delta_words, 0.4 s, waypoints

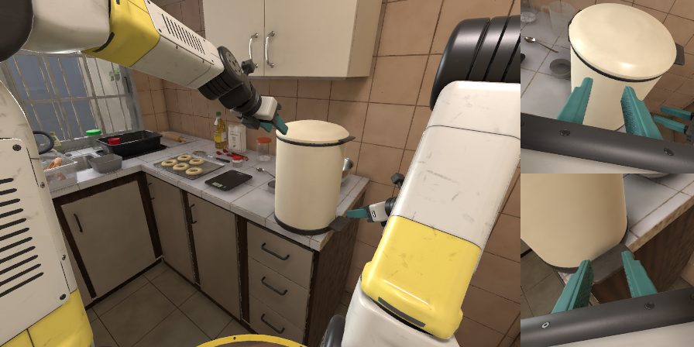R 317 423 646, -31 57 76, 93 0 38, 40. L 45 146 654, 48 54 69, 82 0 -57, 40. Camera 547, 0 40 92, 100 0 0

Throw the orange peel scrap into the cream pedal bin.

done
